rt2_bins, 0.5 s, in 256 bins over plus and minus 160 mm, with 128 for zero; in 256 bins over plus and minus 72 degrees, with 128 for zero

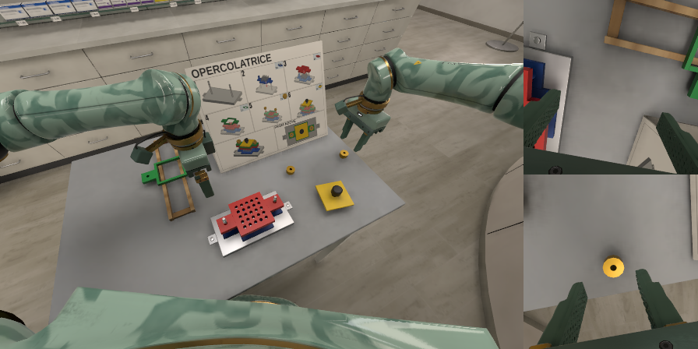R 592 -236 79, -1 0 -100, 86 51 0, 52. L 400 175 115, 0 1 -100, 87 50 0, 100. Base. Camera 141 6 498, 58 5 -81, 8 -100 0

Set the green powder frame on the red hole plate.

0 128 128 128 128 128 128 136 168 206 116 127 128 127 24 128 128 128
